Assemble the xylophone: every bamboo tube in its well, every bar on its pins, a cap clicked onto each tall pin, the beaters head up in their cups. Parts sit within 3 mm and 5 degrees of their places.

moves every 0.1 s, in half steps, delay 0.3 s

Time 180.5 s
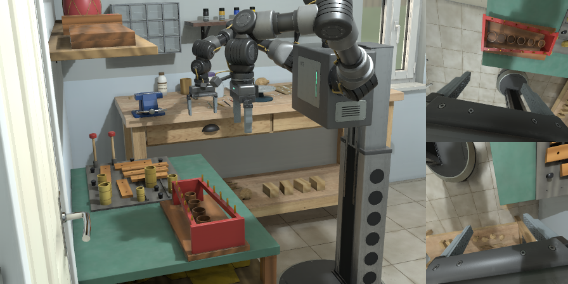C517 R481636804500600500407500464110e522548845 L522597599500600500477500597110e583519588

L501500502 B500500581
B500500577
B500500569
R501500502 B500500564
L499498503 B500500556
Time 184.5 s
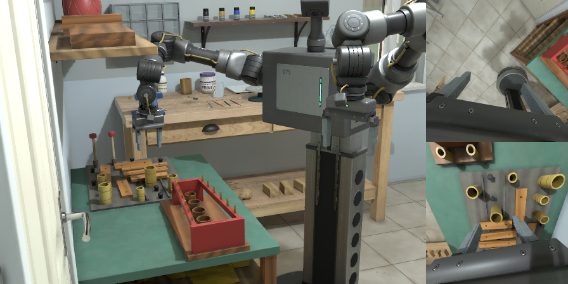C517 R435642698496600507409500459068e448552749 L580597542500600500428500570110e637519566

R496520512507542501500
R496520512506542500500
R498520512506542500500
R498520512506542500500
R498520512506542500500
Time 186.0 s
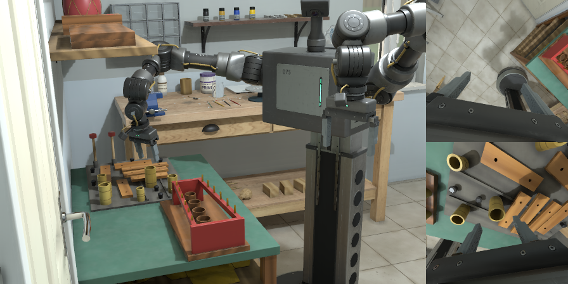C517 R433655706514597519419500558068e445561742 L580597542500600500428500570110e637519566

R498508501
hold
hold
hold
R504500500
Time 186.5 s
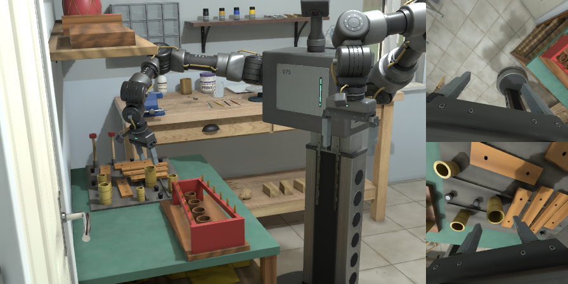C517 R433658707517597519427500568068e445563742 L580597542500600500428500570110e637519566

R507504501
R504516500
R503528501
R500540500
R500546500
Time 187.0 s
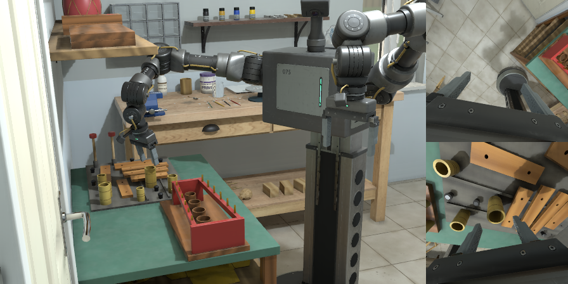C517 R434659707517597519427500568068e445563742 L580597542500600500428500570110e637519566

R500540500
R500530500500500500500
R500516500
hold
hold
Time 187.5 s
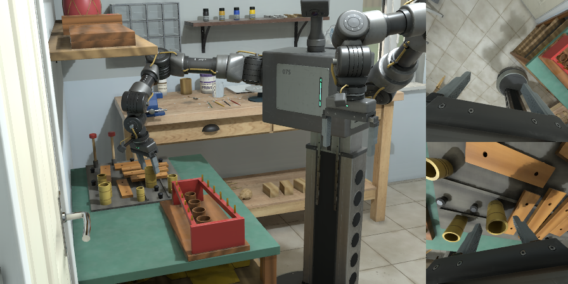C517 R434668707518597519427500568068e444568740 L580597542500600500428500570110e637519566

R500500500500500500468
hold
hold
hold
hold
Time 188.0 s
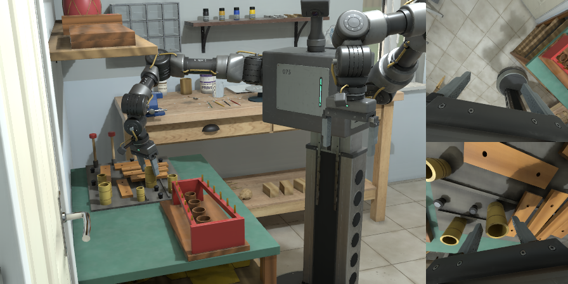C517 R434669707518597519427500568057e444569740 L580597542500600500428500570110e637519566

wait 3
R500482500
R502464499
R507444491500504500500
R513436479500508500500
R524428458500518500500
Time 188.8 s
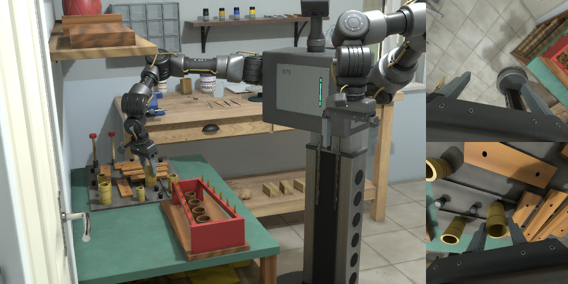C517 R434668707518597519427500568043e444569740 L580597542500600500428500570110e637519566

R535426438499526498500e506450467
R544426417499536498500e508444456
R552428405502540499500e508448447
R556436399502542499500e510454442
R555444397500542500500e511460443
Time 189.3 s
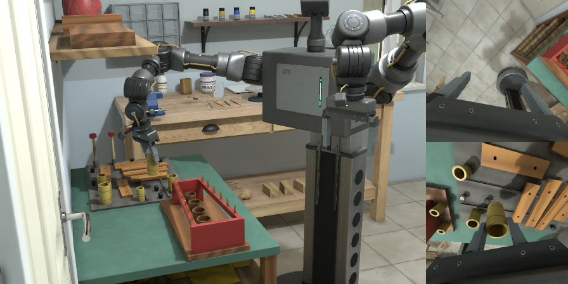C517 R438652698520597516436500577043e445561739 L580597542500600500428500570110e637519566

R554452400499544498500e510472446
R554458400499544498500e509484449
R554464400499544498500
R553470398498544501500
R553476398500544500500
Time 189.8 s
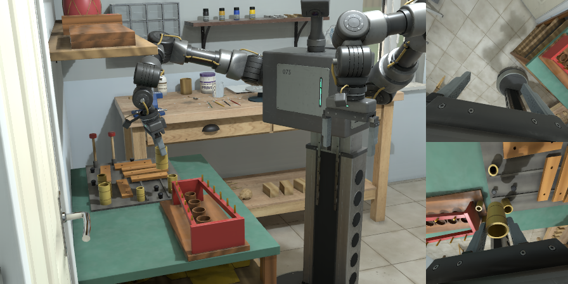C517 R449640677524597510462500593043e447550726 L580597542500600500428500570110e637519566

R553478398500542500500
R553482398499542498500
R552486401497542499500
R552492401498544501500e519506436
R551496399498544501500e523508430
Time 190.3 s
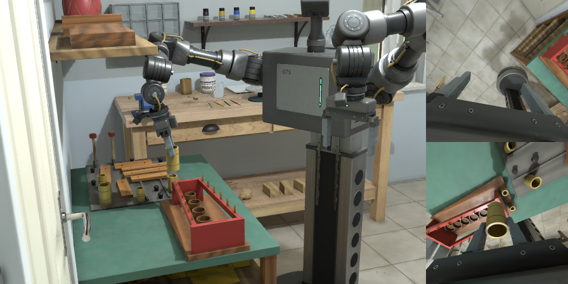C517 R462632653526597501497500600043e449549712 L580597542500600500428500570110e637519566

R551500399500544500500e528510426
R551504399500544500500e530516425
R551512399500544500500e533522423
R551516399498544501500e539522421
R551526399498542501500
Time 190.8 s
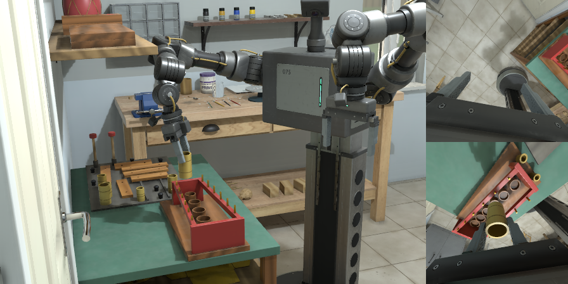C517 R475631627524597491535500594043e454551696 L580597542500600500428500570110e637519566

R549532399498542501500
R551546399498544501500
R550556401498544501500
R546564407498540501500
R539566421498534501500
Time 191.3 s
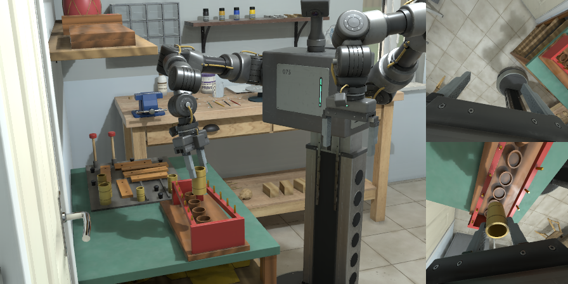C517 R486636603520597483565500576043e464557677 L580597542500600500428500570110e637519566

R528568443498524501500
R516564465498516501500
R506558482
R502546495
R498530501
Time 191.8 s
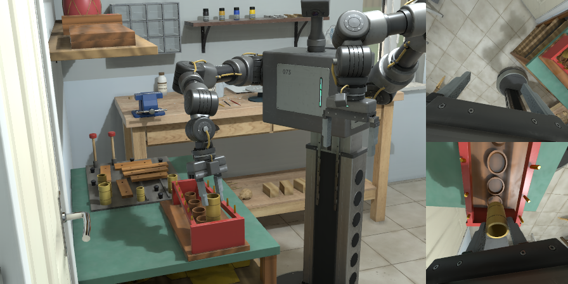C517 R496651584514597478583500555043e477569660 L580597542500600500428500570110e637519566

R498516501
R498504501
hold
hold
hold
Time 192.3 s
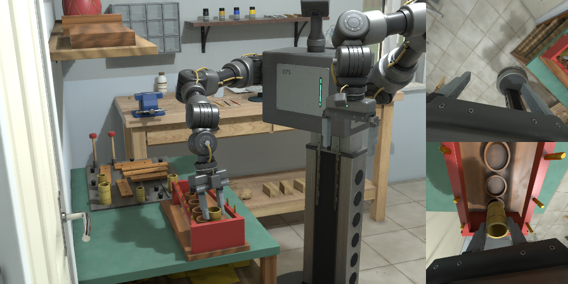C517 R496659583514596477584501554043e480576658 L580597542500600500428500570110e637519566

R500504500502500499500
R499508498
R499516498
R499520498
R500524500
R500522500
R500522500
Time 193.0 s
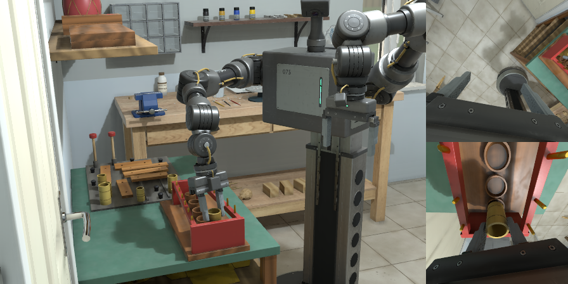C517 R496661583514597478584500554043e481577657 L580597542500600500428500570110e637519566

R500520500
hold
hold
hold
hold
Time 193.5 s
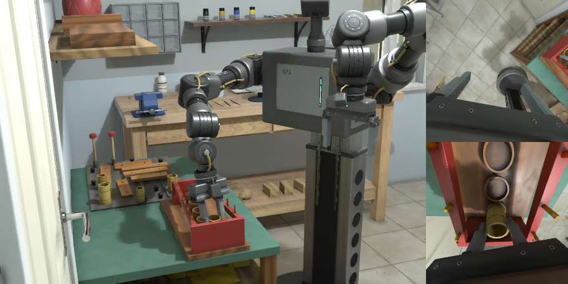C517 R496666582514597478584500554043e481581656 L580597542500600500428500570110e637519566

R500504500500500500511
hold
hold
hold
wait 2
R499498503
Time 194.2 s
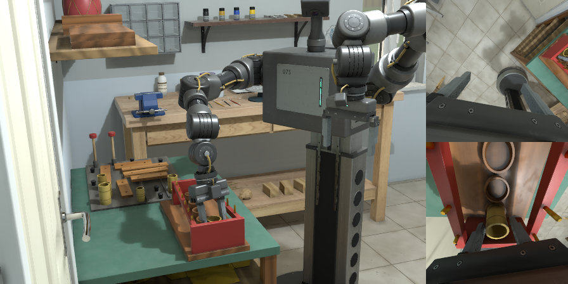C517 R496667582514597478584500554053e481582656 L580597542500600500428500570110e637519566

hold
hold
hold
hold
R500480500e498480496
R498458501
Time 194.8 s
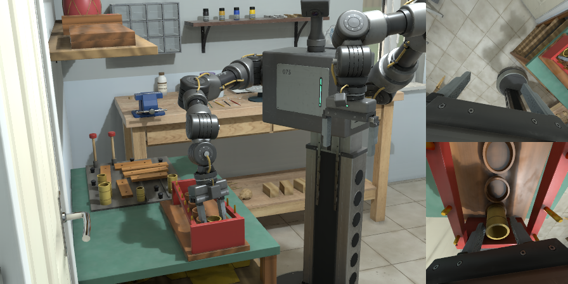C517 R496667583514597478584500554054e481582657 L580597542500600500428500570110e637519566

R492434508500502500500
R482428518500506500511
R460424534500510500500
R437430552500514500500
R420442568502518499500
R408456577502520499500e428470582
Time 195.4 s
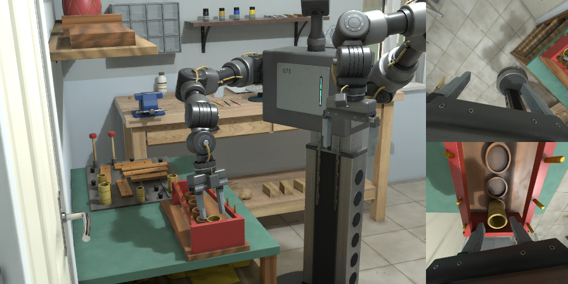C517 R495659583514597478585500553054e478574659 L580597542500600500428500570110e637519565

R404470581500522500500e433476584
R404482581500522500500e435486590
R402490582500522500500e442492589
R402498582502520499500
R401506584502520499500
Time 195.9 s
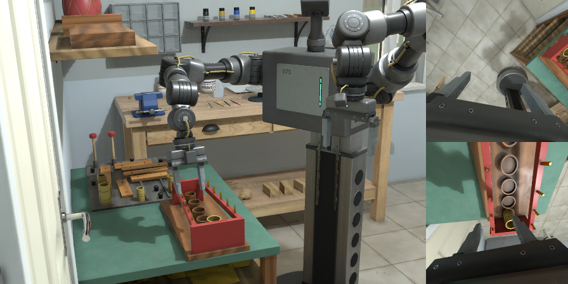C517 R479645597510597476591500541065e463566675 L580597542500600500428500570110e637519566

R404510581500522500500
R404514581500522500500
R402516582500522500500
R402518582500522500500e475510575
R404522581500522500500e480508571
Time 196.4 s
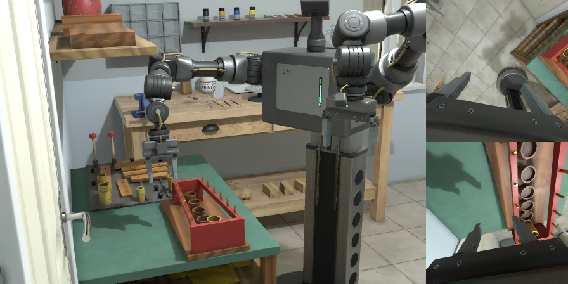C517 R456644616506597475597500525065e451566696 L580597542500600500428500570110e637519566

R404522581500522500500e484510565
R402524582500522500500e488512559
R402524582501522502500
R404526583501522502500
R404524581501522502500
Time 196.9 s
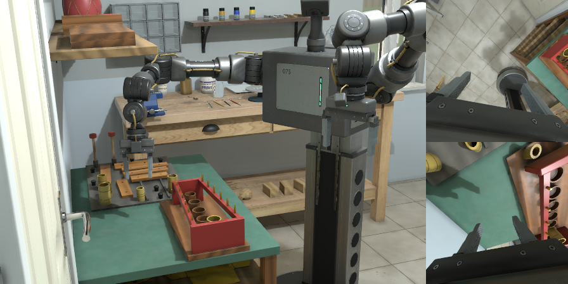C517 R431649638502596474600500505065e446569714 L580597542500600500428500570110e637519565

R406524580500522500500
R411524574500520500500
R424522566500518500500
R444520547501512502500
R463518531499508503500
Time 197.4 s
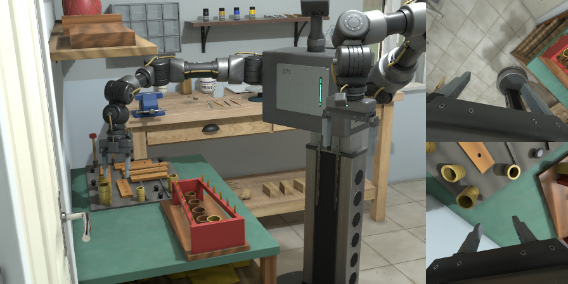C517 R411654655497597474599500489065e444573725 L580597542500600500428500570110e637519565

R482516514
R494512507
R500506500
hold
hold
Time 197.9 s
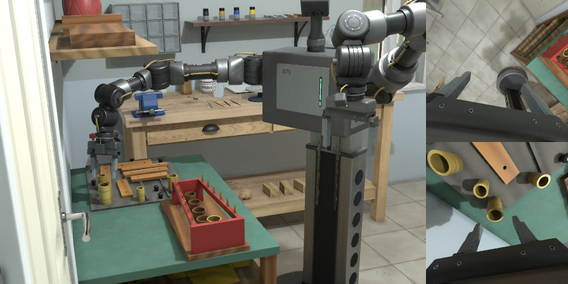C517 R396659668494596474598500478065e444576727 L580597542500600500428500570110e637519565

hold
R499502498502502499500
R497506499
R497524499
R500544500
R500554500
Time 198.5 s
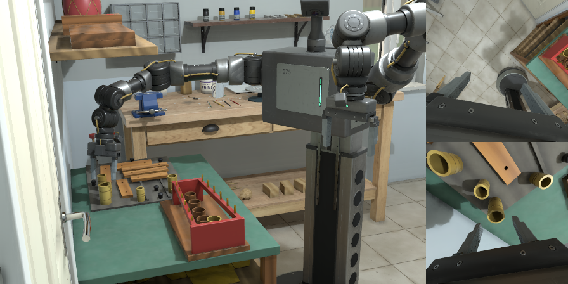C517 R396660668494596474598501478065e444577727 L580597542500600500428500570110e637519565

R500548500
R500530500
R500512500500500500500
R500500500
R500498500500500500468
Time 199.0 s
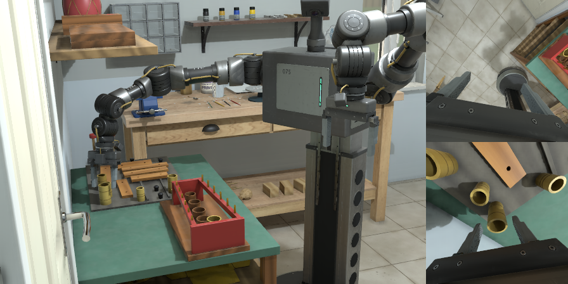C517 R396669667494597475597500478065e444582724 L580597542500600500428500570110e637519566

hold
R500500500
hold
hold
hold
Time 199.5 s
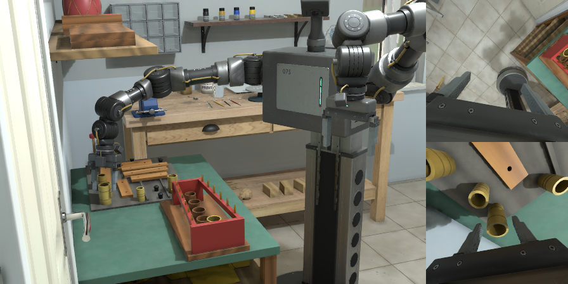C517 R396671667494597475597500478057e444583723 L580597542500600500428500570110e637519565

hold
R500500500500500500493
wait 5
R502490499e499484503
R507480495e498482505
R522468485500498500500e498476510
R541462472500496500500
R563456454499494498500
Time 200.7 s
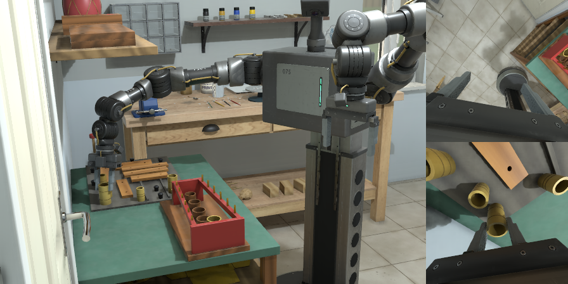C517 R396670667494597475597500477040e444582723 L580597542500600500428500570110e637519566

R580450443499494498500
R593448431500492500500
R596448430500492500500
R599446426502492499500e502470469
R597448432501492497500e507466458
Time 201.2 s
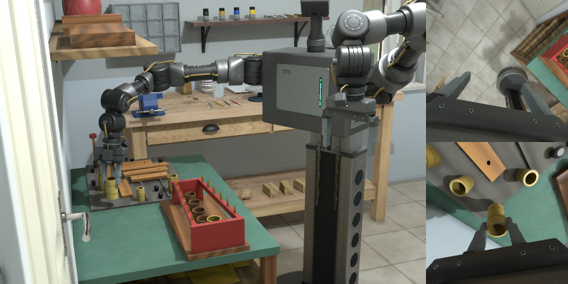C517 R406661660495597475598500480040e444577726 L580597542500600500428500570110e637519566

R598446427500492500500
R598448429500492500500
R600446428500492500500
R600448428499492498500e519464436
R598452427499492498500e525454429
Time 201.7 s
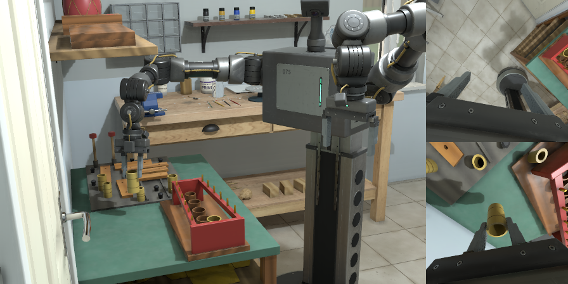C517 R429649643496597475599500487040e445570719 L580597542500600500428500570110e637519566

R600458428500492500500e530454425
R598464429500492500500e533462423
R598472429500492500500
R596484430499492498500
R598494429499492498500
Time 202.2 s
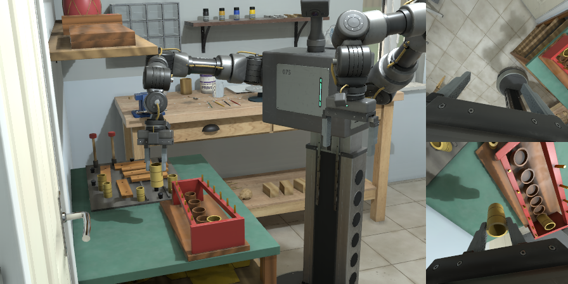C517 R452637626498597474600500493040e449561703 L580597542500600500428500570110e637519566

R598514429500492500500
R596528430500492500500
R590550435500492500500e552526418
R578566444500494500500
R557580459498496501500
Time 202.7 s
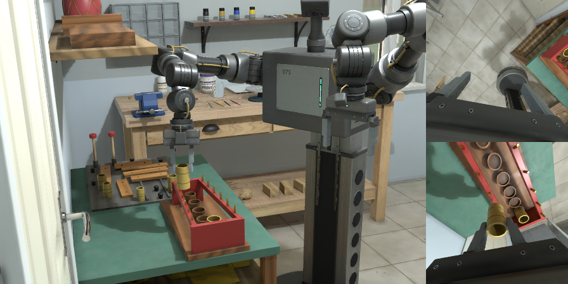C517 R474634609500597474600500499040e458559684 L580597542500600500428500570110e637519566

R537586474
R515578489
R505566496
R500540500
R500520500500498500500
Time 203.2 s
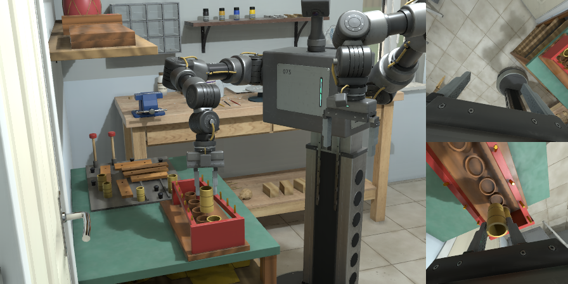C517 R491650597500597475600500503040e468568669 L580597542500600500428500570110e637519566

hold
hold
hold
R498502501
R500508500
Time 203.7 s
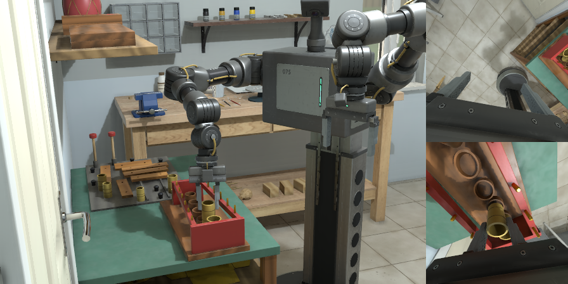C517 R491659596501597474600500504040e469575668 L580597542500600500428500570110e637519566

R500516500
R500520500
R500522500
R500524500
R500524500
R500522500
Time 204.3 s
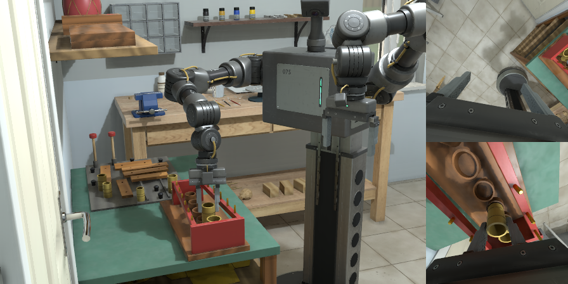C517 R491662596501597474600500504040e469577668 L580597542500600500428500570110e637519566

hold
hold
hold
hold
R501506502500500500511
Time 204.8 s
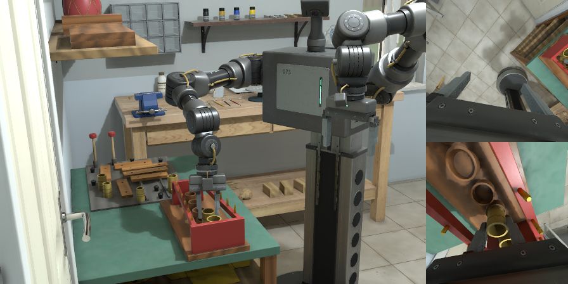C517 R491666596501597474600500504040e469580667 L580597542500600500428500570110e637519566

hold
hold
R500504500
hold
hold
hold
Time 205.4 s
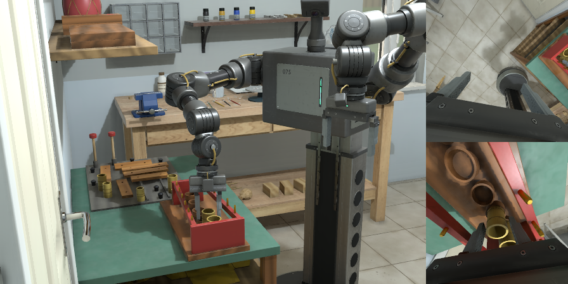C517 R491667596501597474600500504051e469580667 L580597542500600500428500570110e637519566

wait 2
R500480500
R499460503
R496436510
R492430523503500501511
R482426546504500500500
R474430569506500500500
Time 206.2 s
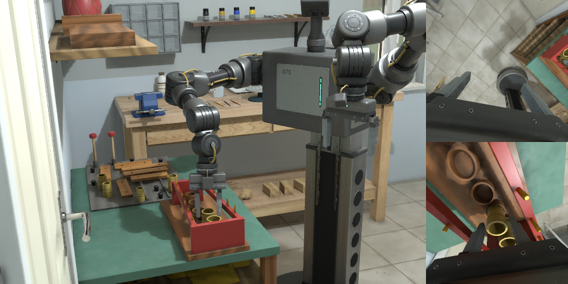C517 R491664596501597474600500504051e469578668 L580597542500600500428500570110e637519566

R464440591508500499500e452450567
R459452604509500501500e452440578
R457466611509500501500e455446584
R456480613509500501500e461452583
R459494615511500500500e462460587
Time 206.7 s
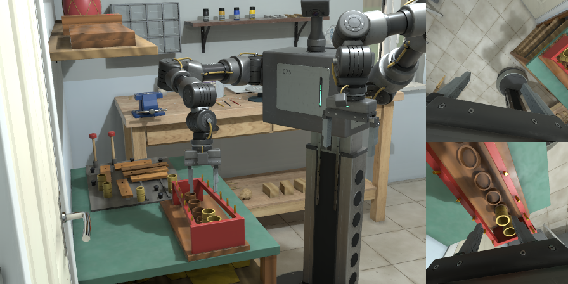C517 R487648608500597477600501504062e461567677 L580597542500600500428500570110e637519566

R456504613511500500500e466476585
R458512613511500500500e465496588
R456518613511500500500e468506589
R458524613511500500500e470514590
R458530613511500500500e474514593
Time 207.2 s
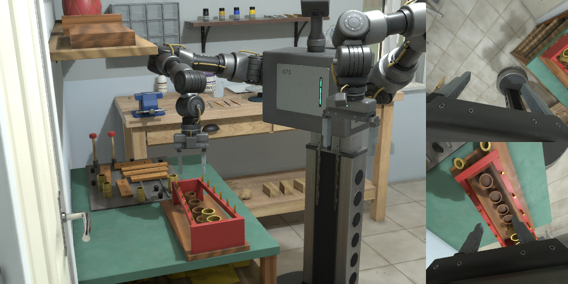C517 R477643634500599484600501504062e452557697 L580597542500600500428500570110e637519566

R458532613509500501500e480518593
R457534611509500501500
R457534611509500501500
R459536610511500500500
R462536602509500501500
